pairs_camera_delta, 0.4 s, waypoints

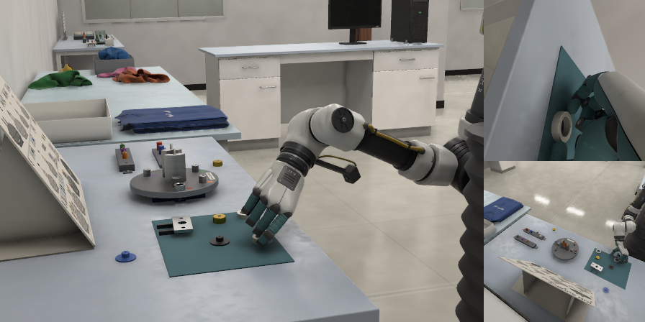R 27 137 1084, -51 82 27, -11 25 -96, 22, tips 16 21 106, 17 73 108, 7 44 74, -10 40 66, -21 39 60. Base. Camera 407, -2 -97 -25

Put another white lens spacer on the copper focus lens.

position x=+0 y=+2 z=+0 grip=-7 thumb thumb_x=+1 thumb_y=+5 thumb_z=+0 index index_x=+1 index_y=-5 index_z=+0 middle middle_x=+0 middle_y=+0 middle_z=-1 ring ring_x=+0 ring_y=+0 ring_z=+0 little little_x=+0 little_y=+0 little_z=+0
